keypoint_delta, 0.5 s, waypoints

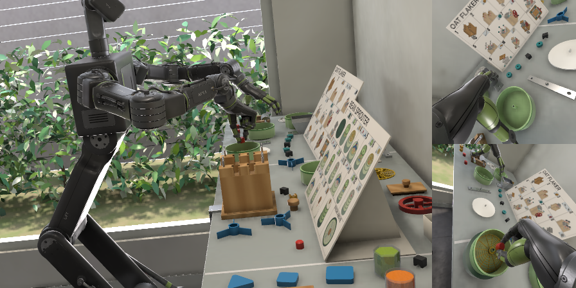R 27 462 1776, 0 100 1, 68 0 73, 6, tips 16 32 124, 16 61 125, 6 46 63, -11 43 55, -22 42 51. L 107 495 2207, -1 100 0, -92 -1 40, 96, tips 15 36 107, 21 -130 107, 4 -130 108, -13 -131 105, -31 -124 85. Base. Camera 583, -3 26 97, 99 13 0

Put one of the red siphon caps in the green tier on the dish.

R499524499504499504496499496t501511496i501490497m500499501r500500500l500500500 L500533499t500495505i500507506m500506505r500506505l501502503 B500500500
